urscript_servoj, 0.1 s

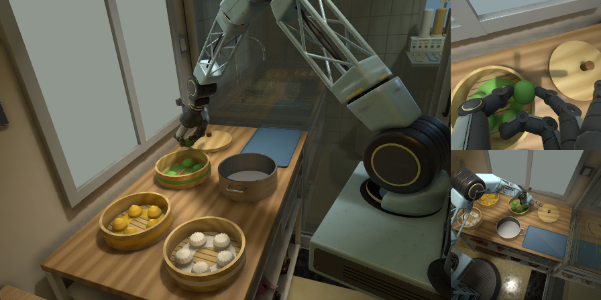R joints 11 40 -2 99 8 13 77, 862 -174 123, 47 -9 -88, -12 -99 4, 39, tips 0 -35 175, 30 126 156, 0 27 179, -30 -25 119. Torso joints 487. Camera 11 672 654, 55 -70 -45, -81 -58 -8
servoj([0.1969, 0.6917, -0.0305, 1.7259, 0.1393, 0.2325, 1.3433])
rq_move(190)
set_thumb([0.000, -0.035, 0.175])
set_index([0.030, 0.126, 0.156])
set_middle([0.000, 0.027, 0.179])
set_ring([-0.030, -0.025, 0.119])
set_torso([0.487])

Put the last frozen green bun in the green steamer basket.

servoj([0.1996, 0.7049, 0.0495, 1.7100, 0.1028, 0.2345, 1.3020])
rq_move(215)
set_thumb([0.000, -0.028, 0.174])
set_index([0.030, 0.125, 0.156])
set_middle([0.000, 0.019, 0.177])
